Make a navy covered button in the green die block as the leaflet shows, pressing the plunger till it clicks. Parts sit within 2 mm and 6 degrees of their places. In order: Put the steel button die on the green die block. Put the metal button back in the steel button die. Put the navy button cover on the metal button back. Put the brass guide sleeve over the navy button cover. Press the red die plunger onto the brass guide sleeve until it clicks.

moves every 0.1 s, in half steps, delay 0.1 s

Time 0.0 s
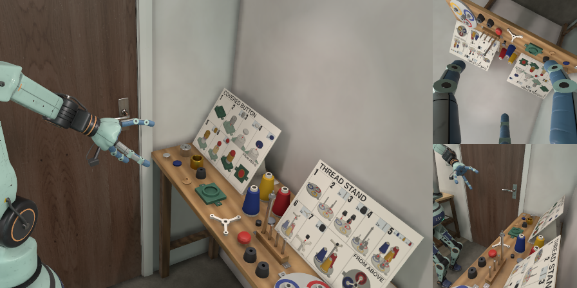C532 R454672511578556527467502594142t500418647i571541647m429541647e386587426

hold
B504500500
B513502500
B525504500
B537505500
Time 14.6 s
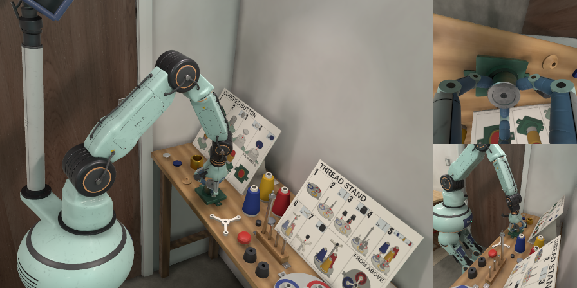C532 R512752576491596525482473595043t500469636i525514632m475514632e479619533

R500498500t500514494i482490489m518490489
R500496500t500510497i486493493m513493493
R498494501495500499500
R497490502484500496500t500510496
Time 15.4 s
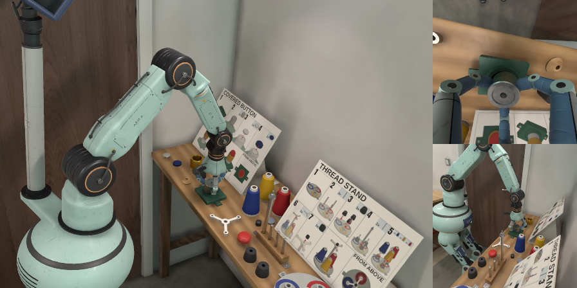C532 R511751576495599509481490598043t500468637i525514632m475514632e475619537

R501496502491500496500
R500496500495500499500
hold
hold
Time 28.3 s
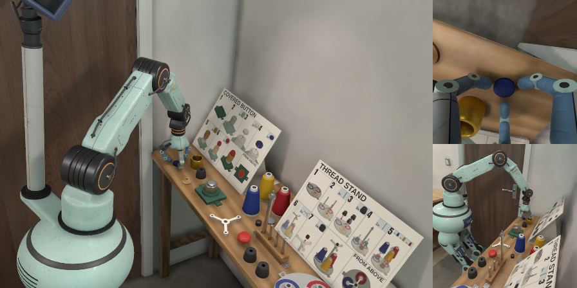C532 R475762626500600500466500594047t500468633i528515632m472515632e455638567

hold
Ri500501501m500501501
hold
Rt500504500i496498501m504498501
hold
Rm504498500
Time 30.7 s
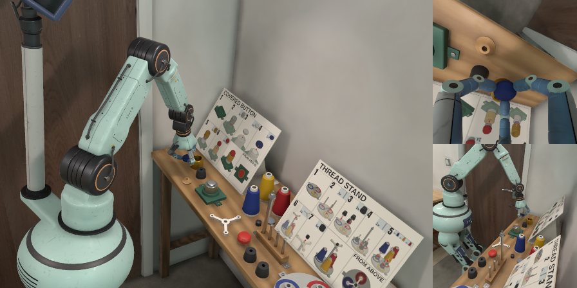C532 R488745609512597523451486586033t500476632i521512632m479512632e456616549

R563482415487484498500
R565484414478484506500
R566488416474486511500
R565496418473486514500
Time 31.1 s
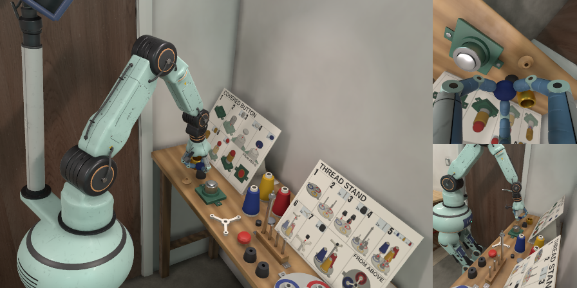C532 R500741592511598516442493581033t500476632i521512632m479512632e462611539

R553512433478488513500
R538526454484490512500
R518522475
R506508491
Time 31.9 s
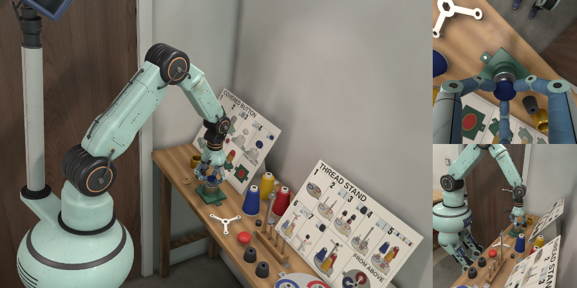C532 R512744576500600500434500575033t500475632i521512631m479511632e471616537

hold
R500512500
R501524502
R501524502
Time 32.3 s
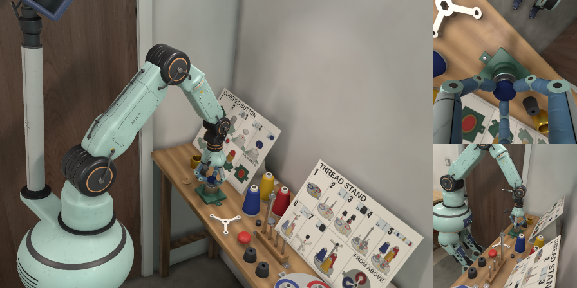C532 R512746576500600500434500575033t500475632i521512631m478511632e472616538

R500518500
R500510500502500499500
hold
hold
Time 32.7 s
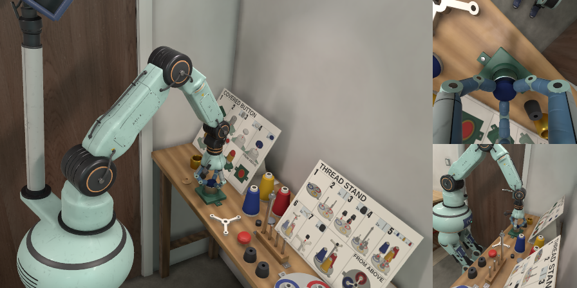C532 R512749576500600500434500575033t500475632i521512631m479511631e473618539

Rt500503499i496497498m504498498
R500500500t500501500i499499500m502499500
Rt500499500i501500500m499500500
R500496500t500497500i502502500m497501500
R500472500503498498500t500495500i504502500m496502500
R498448504506494494500t500490507i515509514m485510514
R489444528511488487500t500482514i515509513m482512515
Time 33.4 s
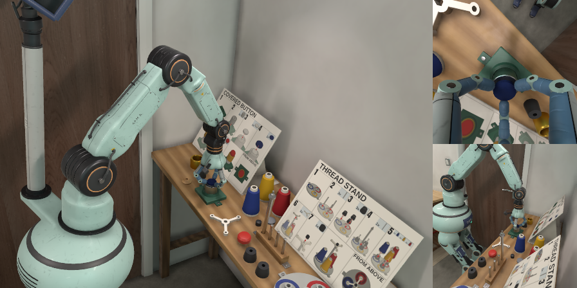C532 R512748576500600500434500575037t500473632i523513631m477512632e472616538

R478456556517484482500t500483513i511507510
R471474576521484480500i507505504
R472490585522484482500t500494503
R471502590516482488500t500498500
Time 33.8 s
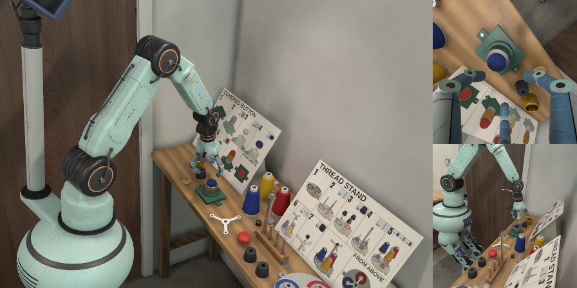C532 R508737587512598513426500568076t500453647i539522645m459524646e464609536

R470506593507482496500
R471510595495484503500
R473516591483484510500
R475522586477484516500
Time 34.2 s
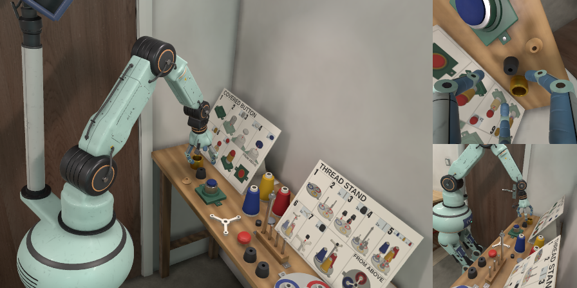C532 R502737605515597521419500559080t500451647i541524646m458524647e461614544

R480526575477486516500
R485530553481488511500
R489532532486492508500
R496522516493496504500
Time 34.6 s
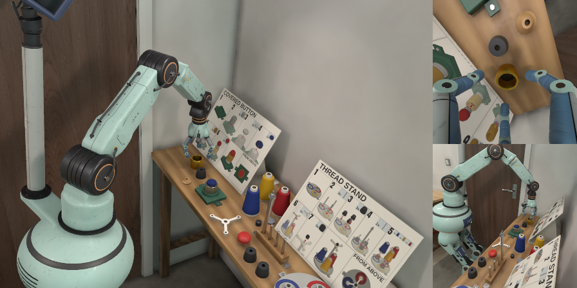C532 R497742622503600505413500549080t500451647i541524646m458524647e463630558

R500510507
R500502500500500500500
hold
R500500500
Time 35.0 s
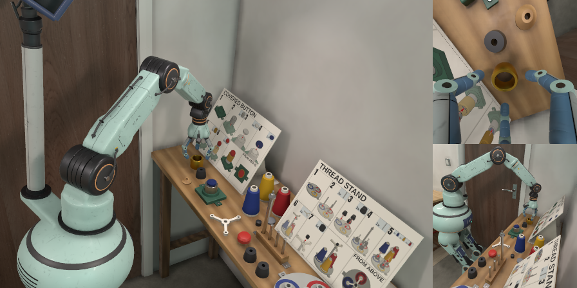C532 R496746625500600500412500547080t500451647i541524646m458524647e463634561

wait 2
R500526500t500505499i496497499m504498499
R502550499
R502552499t500505499i496497499m504498499
R500540500t500506495i494497494m506496494
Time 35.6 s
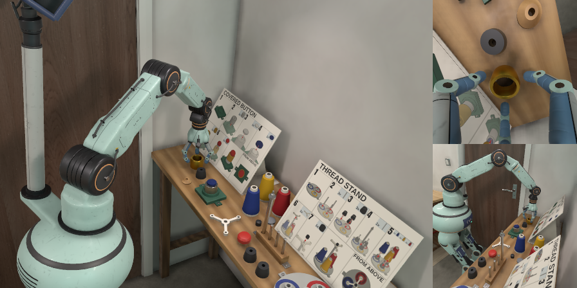C532 R496753625500600500412500547073t500456646i538522646m461523646e464638562

R499524498t500506494i495497494
Rt500505494i496498494m504497494
R500502500t500505494i496498494m504498494
Ri496498494m504498494
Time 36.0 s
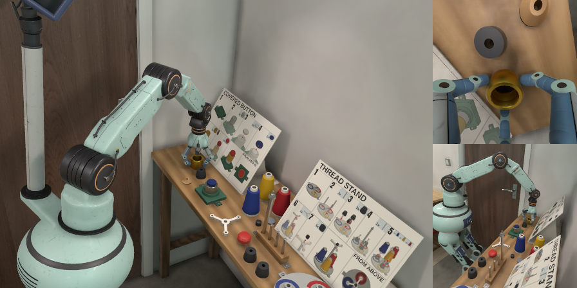C532 R496757625500600500412500547059t500462640i532519640m467519640e465641564

Ri498499497m504498494
Rt500499503i499499500m501500500
Rt500506501i490494497m509495498
Rt500515498i480488492m518490494
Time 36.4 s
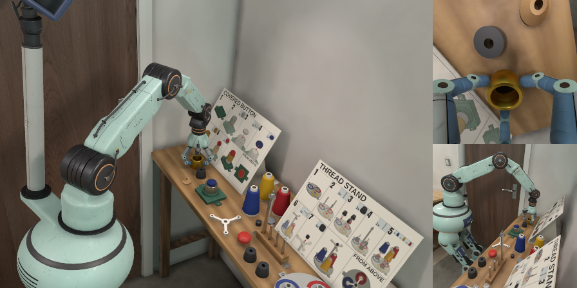C532 R496758625500600500412500547055t500464637i531518636m470517635e465641564

Rt500521492i475485486m524486488
hold
Rt500520491i476487487m522487488
hold
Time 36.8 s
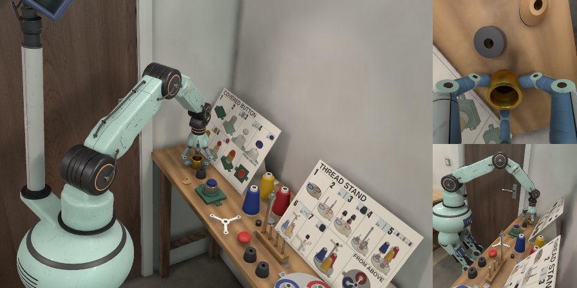C532 R496757625501600500412500547051t500466639i529516636m472516635e465641564

hold
Rm522487489
hold
R500494500
R500466500
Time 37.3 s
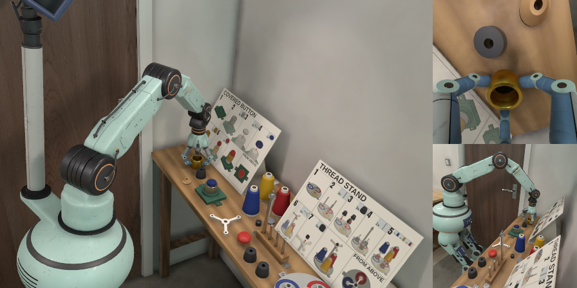C532 R496757625501600500412500547051t500466639i529517636m472516635e465641564

R502434499503500501500
R503416489513500494500
R505414474522500487500
R513428448526500482500t500521491i478486488
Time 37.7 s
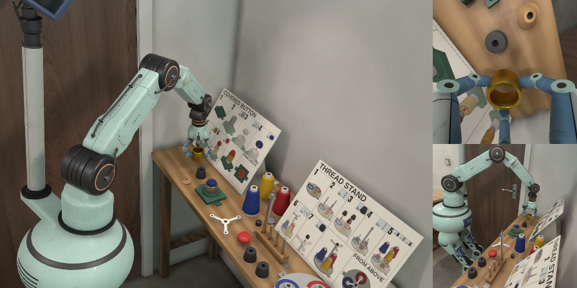C532 R496746624502600504412500547051t500466639i529517636m471516636e463632559

R521452422525500483500
R526468407519500486500
R529476401512500488500
R532482401495500499500
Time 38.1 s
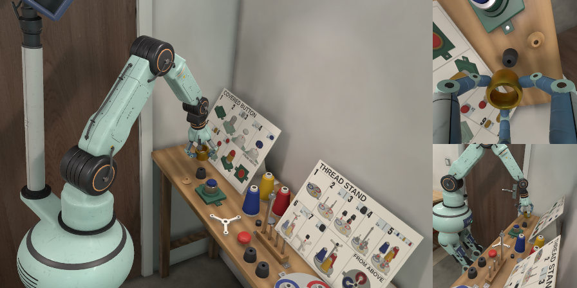C532 R501735610514596523412502547051t500466640i529516636m471516636e460613544

R533486403478500511500
R533492408471500518500
R532500413472500519500t500521489i477487488m522487489
R526514431475502517500
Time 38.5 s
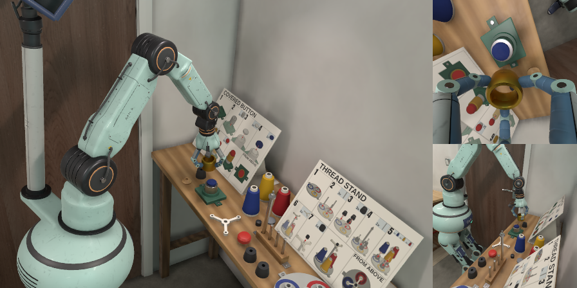C532 R509732586508599510412502547051t500466640i529516636m471516636e462608535

R518526452482502513500
R509520476491500508500
R504506491
hold
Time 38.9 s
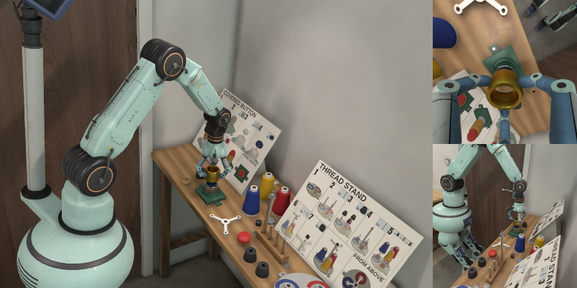C532 R512737576500600501412500547051t500466639i529517636m471516636e468611534

hold
hold
hold
hold
R499516498
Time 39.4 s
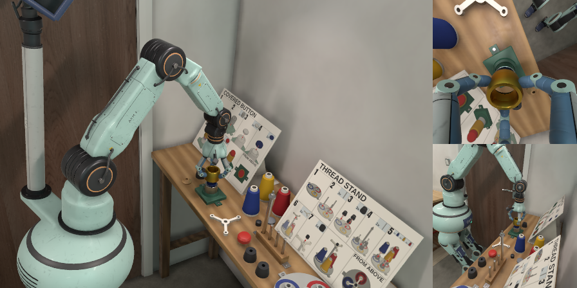C532 R512737576500600500412500547051t500466639i529517636m471516636e468612534

R499534498
R500534500
R500526500
R500520500
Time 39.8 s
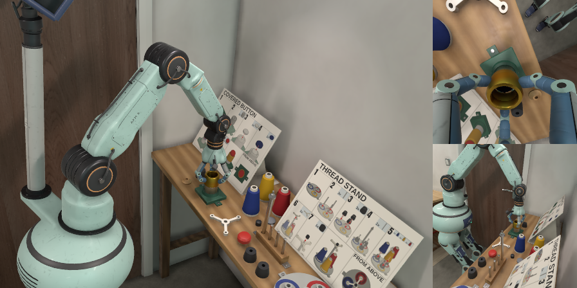C532 R512743576500600500412500547051t500466639i529517636m471516636e471615536

R499518498t500522488i478487489
R500510500
hold
hold
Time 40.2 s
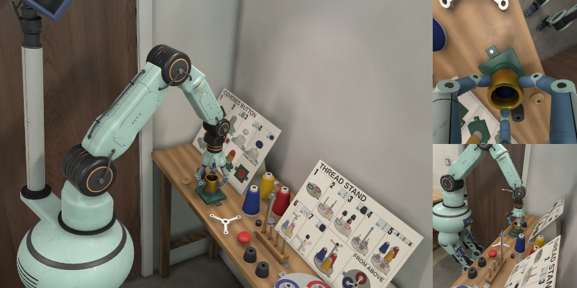C532 R512747576500600500412500547051t500467639i529517636m471517636e472617538

Rt500511495i488492496m512492496
Rt500500501i499500500m501500500
Rt500498503i501501503m499501503
R500496500t500496505i503502506m497502506
R499470498502500496500t500495507i506503510m494504510
R498440492508500490500t500494505i506503508m493504508
R495430461514500485500t500496502i504502504m496502504
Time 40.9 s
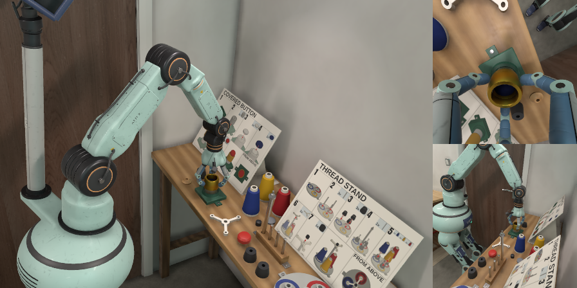C532 R512744576501600501412500547061t500462645i534520643m467520643e471615537

R494438424516500481500t500498499i501500500m499500500
R499456402512500481500t500499499
R505472396507500484500t500499499m500500499
R516488395502500487500t500499500
